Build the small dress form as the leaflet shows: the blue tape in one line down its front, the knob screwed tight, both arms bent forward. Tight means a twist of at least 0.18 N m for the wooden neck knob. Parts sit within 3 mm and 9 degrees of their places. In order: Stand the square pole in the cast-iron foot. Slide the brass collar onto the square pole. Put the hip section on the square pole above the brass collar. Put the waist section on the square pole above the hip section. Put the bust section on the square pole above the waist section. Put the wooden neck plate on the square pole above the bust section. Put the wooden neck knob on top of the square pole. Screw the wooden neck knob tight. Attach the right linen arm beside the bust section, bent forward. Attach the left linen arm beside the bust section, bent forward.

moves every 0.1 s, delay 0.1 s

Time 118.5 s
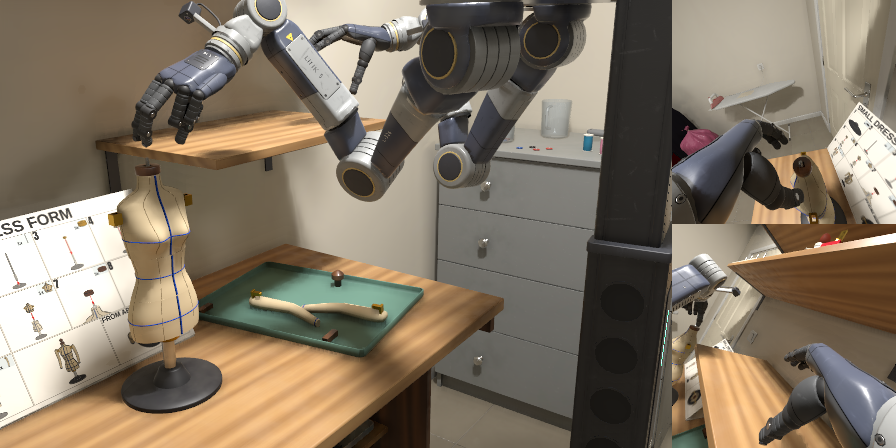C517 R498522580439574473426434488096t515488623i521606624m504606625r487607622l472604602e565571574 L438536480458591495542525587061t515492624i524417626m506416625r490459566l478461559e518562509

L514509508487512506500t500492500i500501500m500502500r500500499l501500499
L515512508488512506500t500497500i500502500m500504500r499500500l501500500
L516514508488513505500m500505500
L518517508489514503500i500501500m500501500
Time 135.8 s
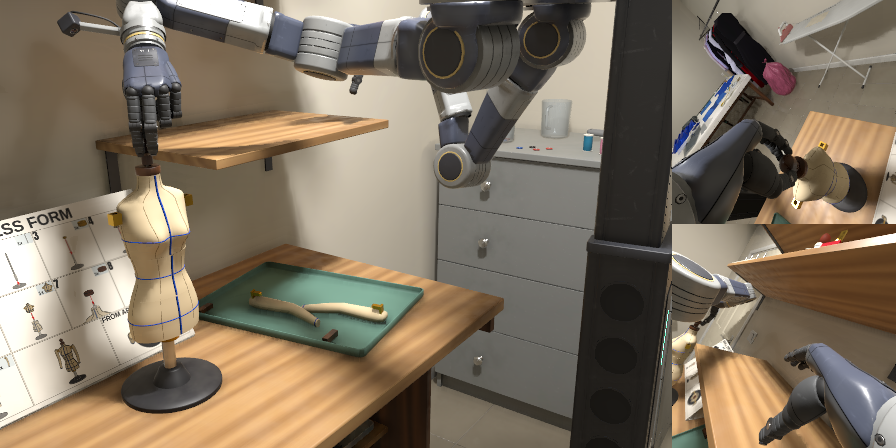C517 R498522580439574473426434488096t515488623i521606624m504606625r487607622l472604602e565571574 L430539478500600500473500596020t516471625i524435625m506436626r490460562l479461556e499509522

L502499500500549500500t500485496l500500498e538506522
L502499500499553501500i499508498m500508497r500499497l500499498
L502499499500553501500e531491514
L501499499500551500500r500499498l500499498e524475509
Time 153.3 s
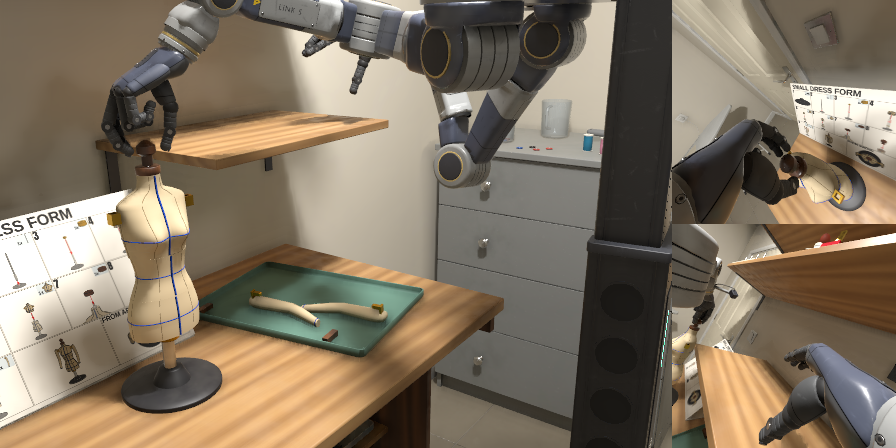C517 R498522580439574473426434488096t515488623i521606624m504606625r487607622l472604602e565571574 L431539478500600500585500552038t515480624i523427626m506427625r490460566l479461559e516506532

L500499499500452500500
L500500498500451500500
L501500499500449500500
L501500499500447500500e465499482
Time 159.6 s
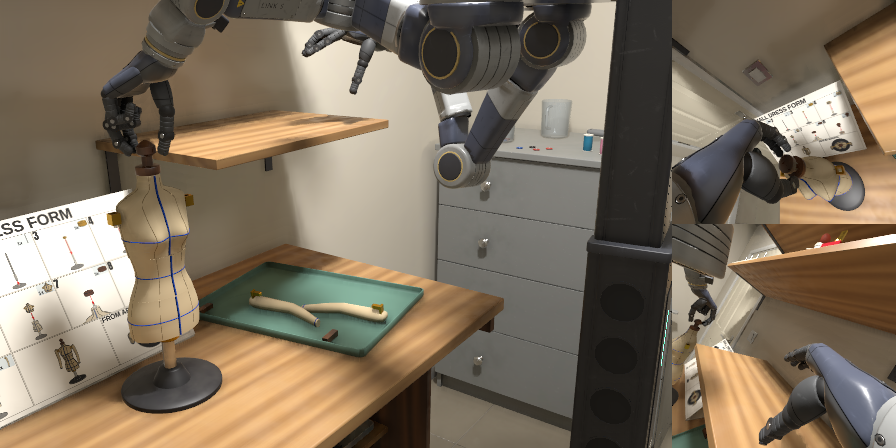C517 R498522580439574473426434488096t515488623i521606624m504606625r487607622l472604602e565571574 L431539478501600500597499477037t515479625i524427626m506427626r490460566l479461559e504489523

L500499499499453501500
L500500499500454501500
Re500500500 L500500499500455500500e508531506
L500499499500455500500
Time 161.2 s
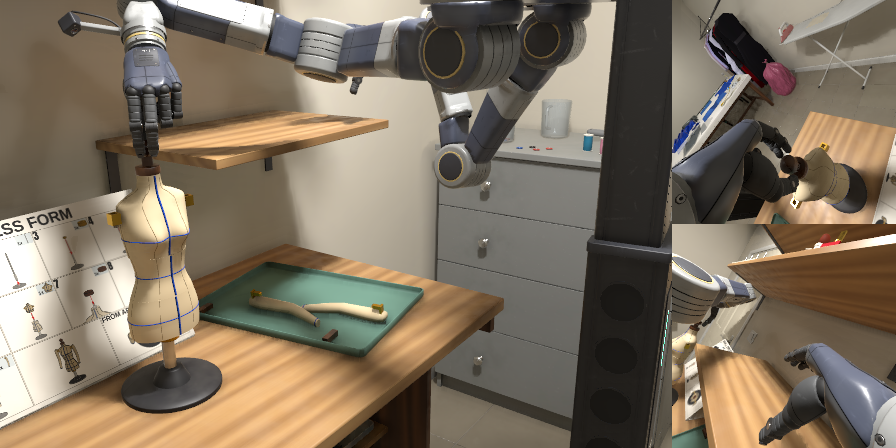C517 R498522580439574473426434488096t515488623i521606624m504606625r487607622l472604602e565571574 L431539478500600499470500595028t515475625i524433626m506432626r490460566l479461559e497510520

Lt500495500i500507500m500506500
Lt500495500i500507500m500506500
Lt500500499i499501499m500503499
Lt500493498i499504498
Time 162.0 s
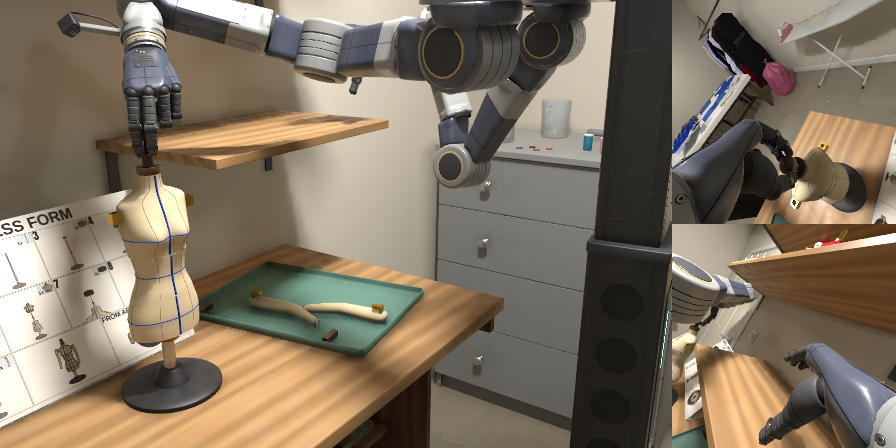C517 R498522580439574473426434488096t515488623i521606624m504606625r487607622l472604602e565571574 L430539478500600500470500595020t515472624i524437626m506436625r490460563l479461557e497510520

Lm500507497r500500497
Lr500500497l500500498
Lr500500497l500500498
hold
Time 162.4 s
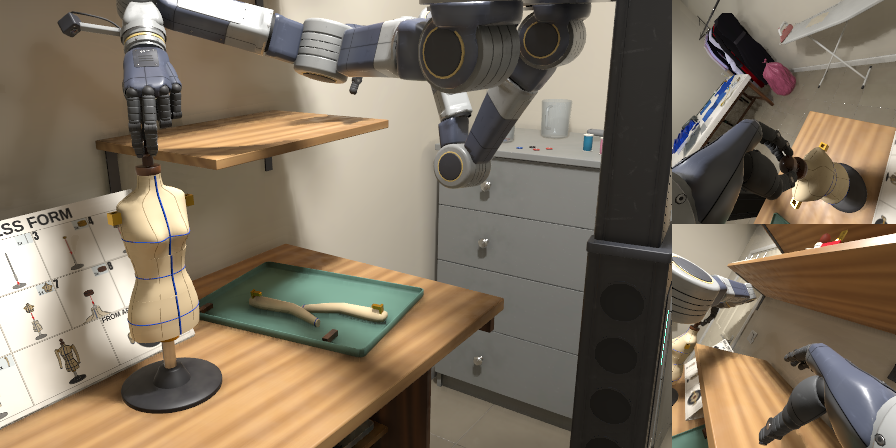C517 R498522580439574473426434488096t515488623i521606624m504606625r487607622l472604602e565571574 L431539478500600500470500595020t515472624i524437626m507436625r490460559l479460554e497510520

Lr500499497l500499498
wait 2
Lr499499499l500499499
L502499500
hold
Lr500498499
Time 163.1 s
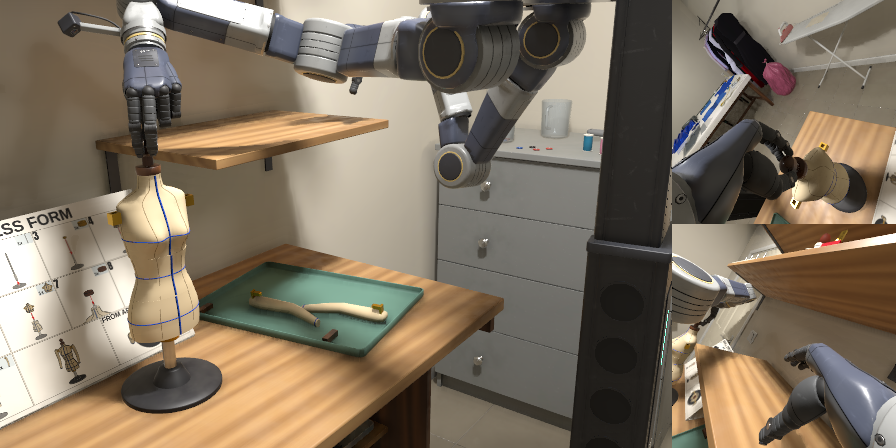C517 R498522580439574473426434488096t515488623i521606624m504606625r487607622l472604602e565571574 L431539478500600500470500595020t515472624i524437626m507436625r490459557l478459551e497510521

hold
hold
L501499499501522500500
L501499499501545500500e535507522
L503499500500553500500
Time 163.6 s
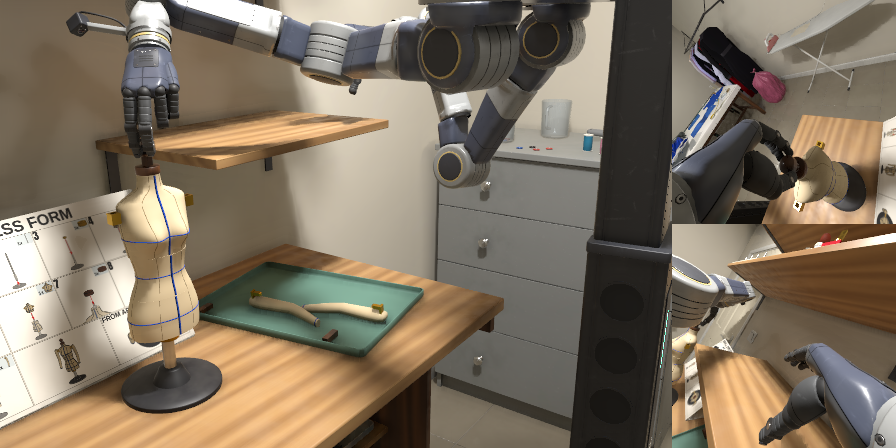C517 R498522580439574473426434488096t515488623i521606624m504606625r487607622l472604602e565571574 L430539478500600501502499600020t515472624i524437626m507436625r490457556l478458551e504512526

L503499500499553500500e534497517
L501499499499551501500
L500499499500550501500
L501499499500548500500e511471503
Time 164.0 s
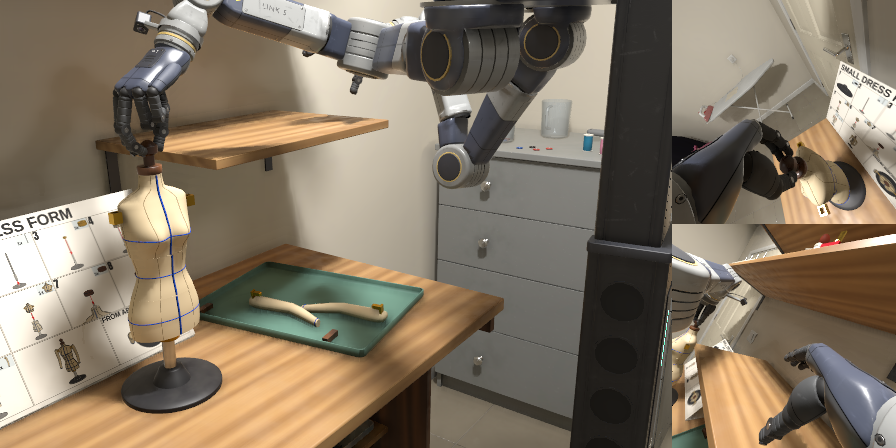C517 R498522581438574473426434488096t515488623i521606624m504606625r487607622l472604602e564572575 L431539478501600501572499569020t516472624i524437626m507436625r490457556l478458551e516508532

L501499499500546500500
L501499499500544501500
L501499498500544501500e481477489
L501499498500545500500
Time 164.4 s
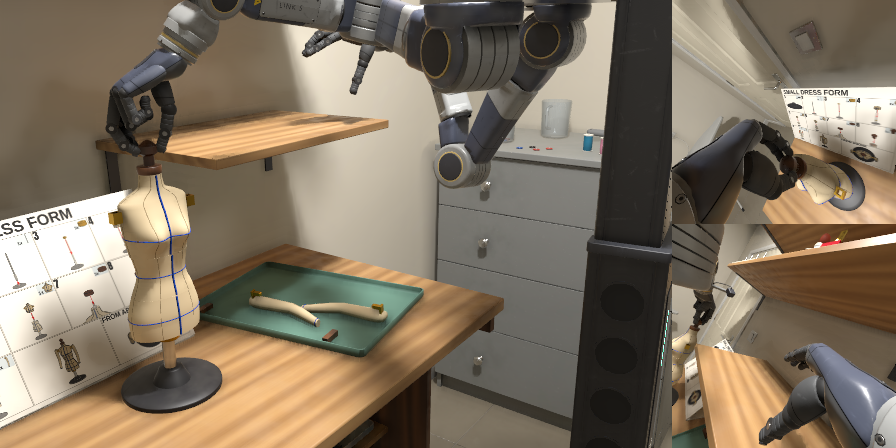C517 R498522580439574473426434488096t515488623i521606624m504606625r487607622l472604602e565571574 L431539478501600500600499509020t516472624i524437626m507436625r490457556l478458551e513494529

L501499499500548500500
L501499499501552500500
L501499499501554500500
L501499499501550500500e462493467
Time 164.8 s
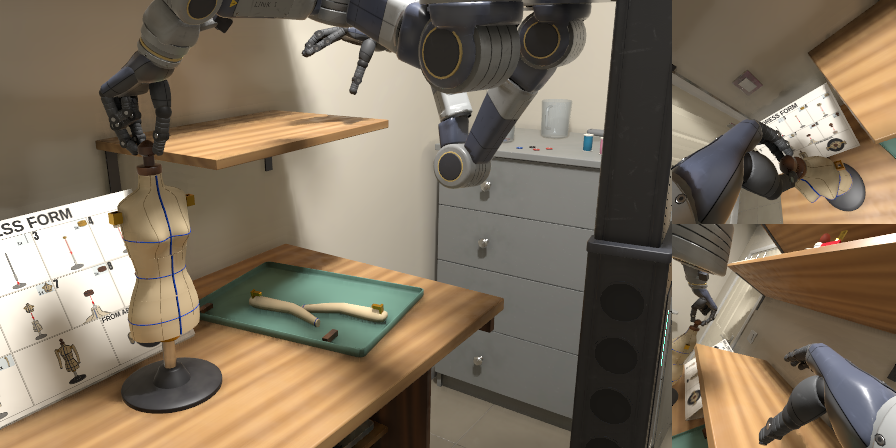C517 R498522580439574473426434488096t515488623i521606624m504606625r487607622l472604602e565571574 L431539478500600499578499437020t516472624i524437626m507436625r490457556l478458551e497487517

L501499499501531500500
L502499499500511500500t501489497i499506498m500504498
L503499500500502500500t500496499i499502499m500502499
Lt500501500i500499500m500499500
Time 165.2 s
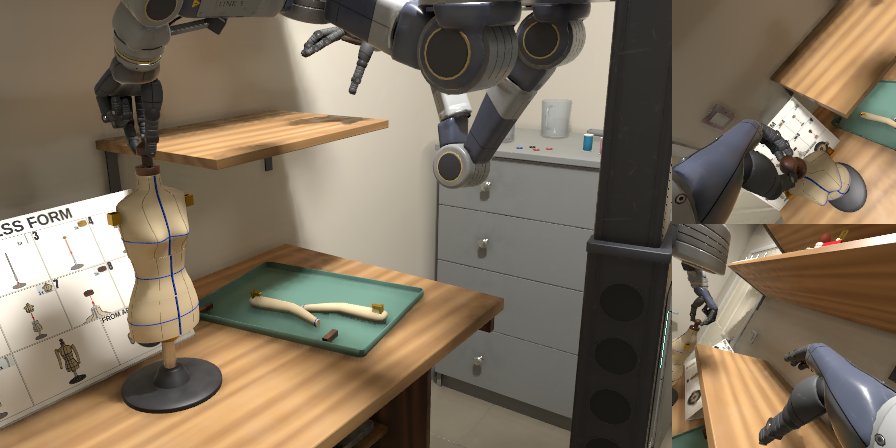C517 R498522580439574473426434488096t515488623i521606624m504606625r487607622l472604602e565571574 L431539478500600500557500418021t516472624i525437626m507436625r490457556l478458551e492486511

Lt500502500i500498500m500498500
Lt500503500i500497500m500497500
Lt500504500i500496500m500496500
Lt500506500i500491500m500493500r500502503l500501502
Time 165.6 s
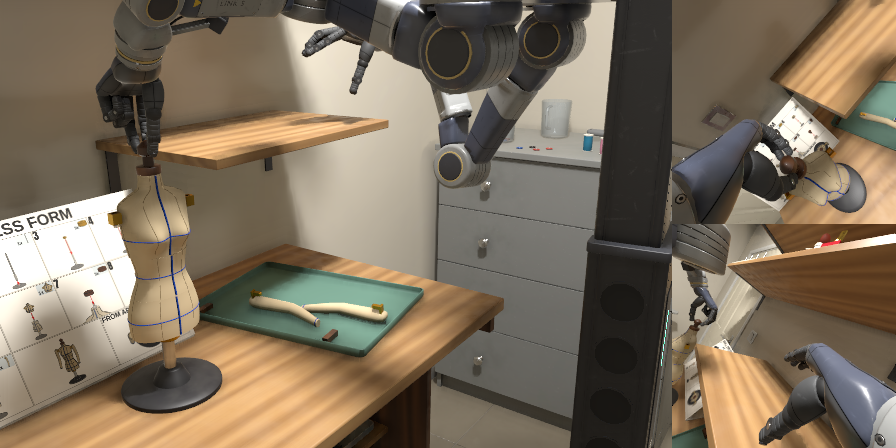C517 R498522580439574473426434488096t515488623i521606624m504606625r487607622l472604602e565571574 L431539478500600500558500418027t515476624i524434626m507433625r490457556l478458551e492486511

Lt500504500r500503504l500502505
Li499495499r500501505l500501504
Li499499499r500501503
Lr500500502l500500502
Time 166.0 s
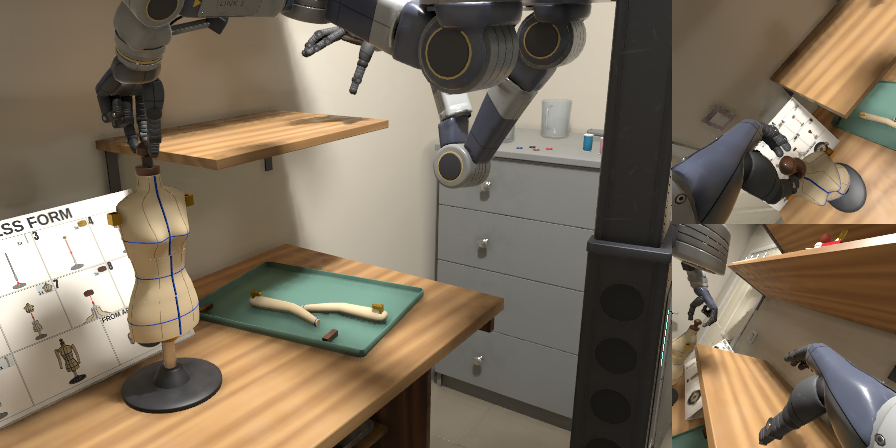C517 R498522580439574473426434488096t515488623i521606624m504606625r487607622l472604602e565571574 L431539478500600500558500418037t515479624i524427625m507427625r490459561l478460555e492486511

Lr500500502
Lr500500502
Lr500500502l501500502
L501499500500496500500r500500502
L501499500500478500500r500500502e516500515
L502499500500458500500r500500502l500500501
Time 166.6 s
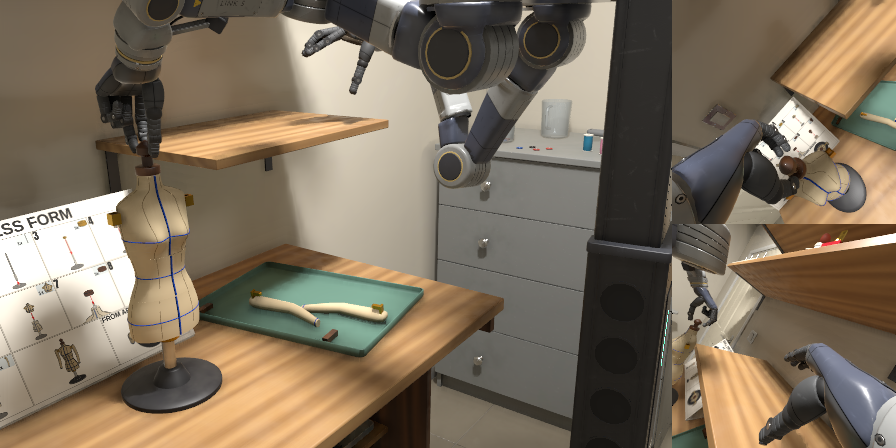C517 R498522580439574473426434488096t515488623i521606624m504606625r487607622l472604602e565571574 L430539478500600500563500423038t515480624i524427625m507427625r490459564l479460558e494486514

L503499500500448500500e539512533
L502499500499447500500l500501501
L501499500499450501500e538526527
L500499500499452501500
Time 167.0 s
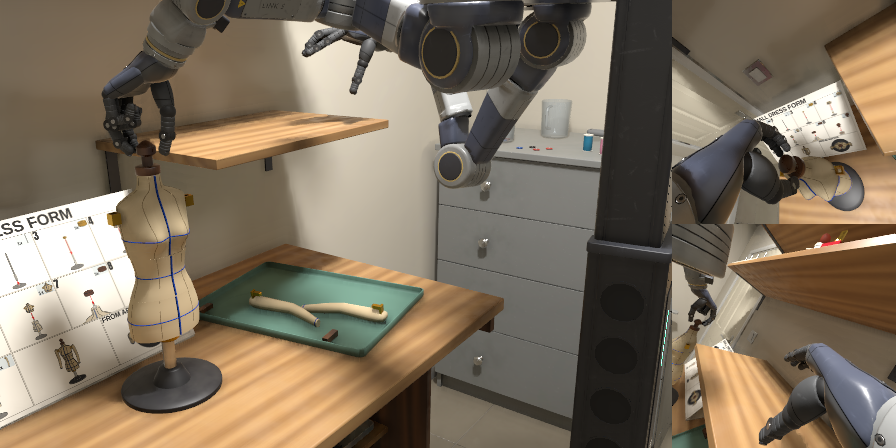C517 R498522580438574473426434488096t515488623i521606624m504606625r487607622l472604602e565571574 L431539478501600500599499487038t515480624i524427625m507427625r490459566l478461559e510493527

L500499499500454500500
L500499499500455500500
L500499499499455500500
L501500500499453500500
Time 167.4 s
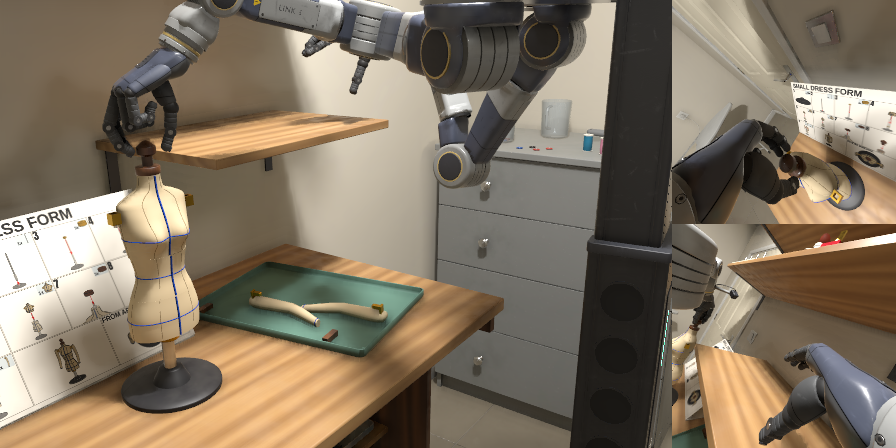C517 R498522580439574473426434488096t515488623i521606624m504606625r487607622l472604602e565571574 L431539478501600501584499554038t515480624i524427625m507427625r490459566l478461560e516508532

L501500499500451500500
L500500499500449500500
L500500498500447500500e465501483
L500500498500447500500
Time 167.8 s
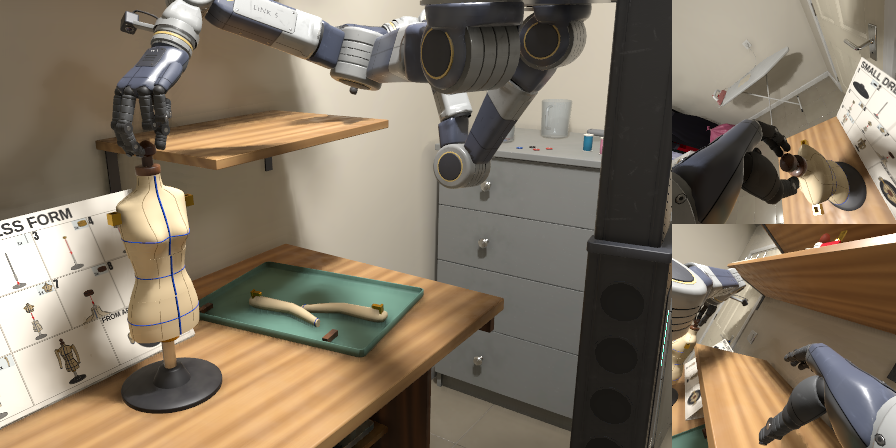C517 R498522581439574473426434488096t515488623i521606624m504606625r487607622l472604602e565571574 L431539479500600500525500597038t515480624i524427625m507427625r490459566l478461560e506514527

L501500498501452500500e464484478
L502499498501471500500
hold
hold
